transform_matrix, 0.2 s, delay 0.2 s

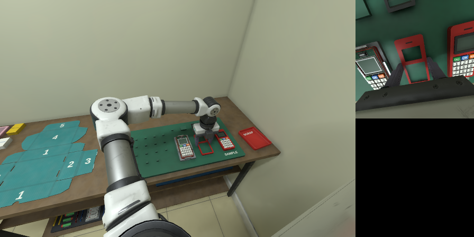R 600 -329 26, 0 0 -100, -18 -98 0, 62. Base. Camera 247 -33 569, 69 -30 -66, -40 -92 0
matrix: 0.984 -0.178 -0.002 0.600 -0.178 -0.984 0.000 -0.329 -0.002 0.000 -1.000 0.026; gripper: 0.062
base: 0.000 0.000 0.000

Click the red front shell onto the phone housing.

matrix: 0.984 -0.178 -0.002 0.599 -0.178 -0.984 0.000 -0.328 -0.002 0.000 -1.000 0.035; gripper: 0.057
